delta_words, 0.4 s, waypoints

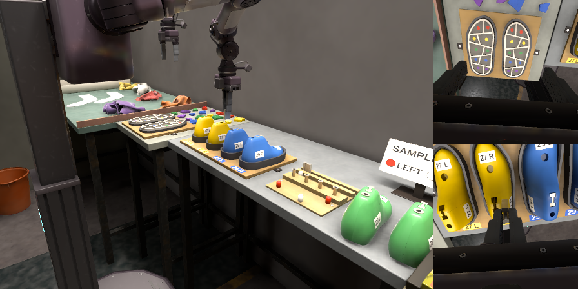R 38 261 1087, 0 100 0, 52 0 -85, 9. L -221 102 1428, 0 100 0, 59 0 -81, 110. Base. Camera 430, 0 35 94, 100 0 0

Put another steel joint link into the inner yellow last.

R left 9 down 1 away 9 ccw 3 close 9 L right 1 up 1 near 1 tipaway 0 B500500500
